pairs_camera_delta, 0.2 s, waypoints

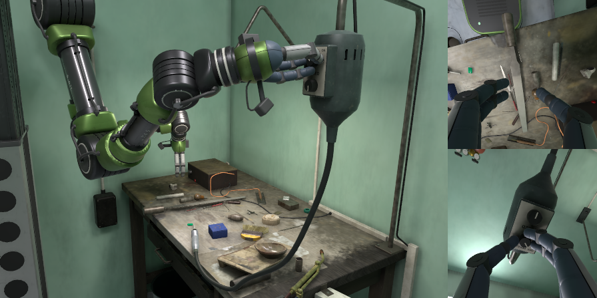R 149 -150 650, 86 -12 49, -46 21 86, 12, tips 0 -14 146, 12 11 147, -12 20 147. L -188 93 1578, -1 97 25, -20 -24 95, 44, tips 0 31 145, 12 -30 147, -12 -30 147. Base. Camera 645, 1 -97 -25

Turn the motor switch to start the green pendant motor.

R: position x=+2 y=+0 z=+1 rotation rx=+2.9 ry=-0.4 rz=+1.6 grip=-2 thumb thumb_x=+0 thumb_y=-1 thumb_z=+0 index index_x=+0 index_y=-6 index_z=+0 middle middle_x=+0 middle_y=+0 middle_z=+0 | L: position x=+0 y=+0 z=+0 grip=+1 thumb thumb_x=+0 thumb_y=+0 thumb_z=+0 index index_x=+0 index_y=+0 index_z=+0 middle middle_x=+0 middle_y=+0 middle_z=+0 | base forward=+0 left=+0 turn_left=+0.0
